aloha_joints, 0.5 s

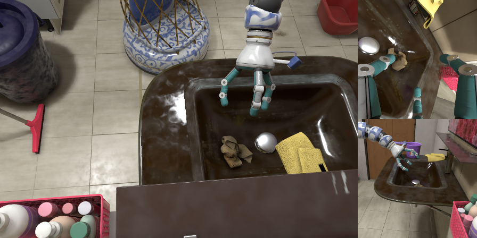R joints 34 5 -15 22 -51 -18 86, 756 -564 903, 46 -66 -60, -54 -74 40, 104, tips 0 -60 146, 52 30 146, -52 30 146. Torso joints 719. Camera 786 -920 1489, -21 33 -92, 76 65 6
[0.586, 0.085, -0.266, 0.392, -0.896, -0.318, 1.498, 0.73, 0.000, -0.060, 0.146, 0.052, 0.030, 0.146, -0.052, 0.030, 0.146, 0.719]

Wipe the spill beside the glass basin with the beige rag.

[0.530, 0.072, -0.274, 0.424, -0.920, -0.332, 1.462, 0.73, 0.000, -0.060, 0.146, 0.052, 0.030, 0.146, -0.052, 0.030, 0.147, 0.719]
